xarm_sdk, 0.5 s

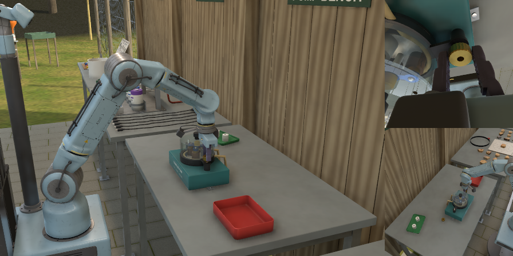R 562 22 116, 0 0 -100, -9 -100 0, 29. Base. Camera 91 -1230 671, 30 90 -32, 95 -32 -1
arm.set_servo_cartesian([561.6, 21.5, 116.2, 179.9, 0.1, -5.0])
arm.set_gripper_position(339)
base.move(0.0, 0.0, 0.0)

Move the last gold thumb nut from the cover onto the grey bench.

arm.set_servo_cartesian([547.9, 14.2, 117.4, 180.2, 0.5, 56.8])
arm.set_gripper_position(245)
